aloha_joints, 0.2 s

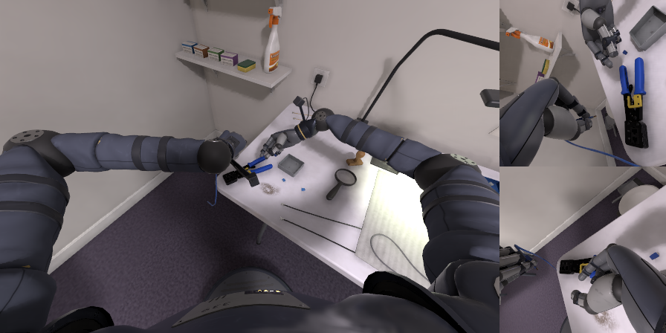R joints 66 47 -76 83 122 -58 33, 529 -104 869, -57 72 -40, 79 35 -51, 9, tips 15 30 124, 15 63 125, 6 44 74, -10 40 66, -21 39 59. L joints 85 26 -96 121 29 -81 58, 515 15 894, 38 23 -89, -78 61 -17, 0, tips 15 -39 125, 17 -52 126, 6 -44 64, -10 -43 57, -22 -42 52. Torso joints 615. Base. Head -6 52. Camera 125 -8 1320, 62 -6 -78, -10 -100 0
[1.483, 0.459, -1.680, 2.104, 0.507, -1.406, 1.006, 0.00, 0.015, -0.039, 0.125, 0.017, -0.052, 0.126, 0.006, -0.044, 0.064, -0.010, -0.043, 0.057, -0.022, -0.042, 0.052, 1.156, 0.814, -1.324, 1.455, 2.121, -1.020, 0.571, 0.09, 0.015, 0.030, 0.124, 0.015, 0.063, 0.125, 0.006, 0.044, 0.074, -0.010, 0.040, 0.066, -0.021, 0.039, 0.059, 0.615, 0.000, 0.000, 0.000, -0.099, 0.901]

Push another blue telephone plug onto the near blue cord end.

[1.483, 0.460, -1.680, 2.105, 0.508, -1.406, 1.006, 0.00, 0.016, -0.047, 0.122, 0.018, -0.044, 0.124, 0.006, -0.044, 0.064, -0.010, -0.043, 0.057, -0.021, -0.042, 0.052, 1.133, 0.685, -1.292, 1.300, 2.216, -1.103, 0.555, 0.09, 0.015, 0.030, 0.124, 0.015, 0.063, 0.125, 0.006, 0.044, 0.074, -0.010, 0.040, 0.066, -0.021, 0.040, 0.059, 0.615, 0.000, 0.000, 0.000, -0.098, 0.902]
